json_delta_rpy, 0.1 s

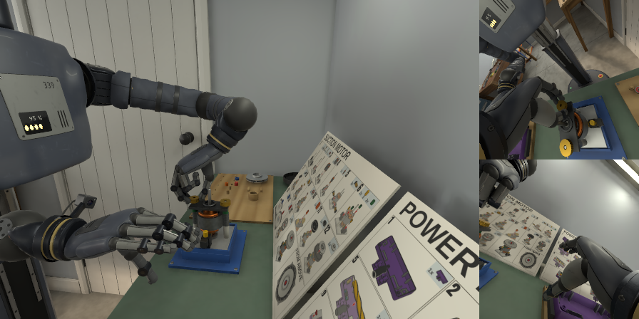R 413 -124 126, 76 11 -64, 65 -3 76, 96, tips 15 -12 123, 21 106 124, 4 106 125, -13 107 122, -28 104 102. L 390 78 132, -2 -2 -100, 97 24 -2, 17, tips 17 -32 124, 23 -64 125, 7 -64 124, -10 -43 56, -22 -42 51. Base. Camera 561 -421 372, -12 95 -28, 99 12 -1

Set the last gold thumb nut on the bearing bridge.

{"left": {"position": {"x": -1.2, "y": 0.1, "z": -0.1}, "rotation": {"roll": 0.4, "pitch": -0.4, "yaw": 2.1}, "grip": 0.02, "thumb": {"thumb_x": 1.0, "thumb_y": 6.0, "thumb_z": 2.0}, "index": {"index_x": 1.0, "index_y": -4.0, "index_z": 1.0}, "middle": {"middle_x": 0.2, "middle_y": -3.8, "middle_z": 0.9}}}
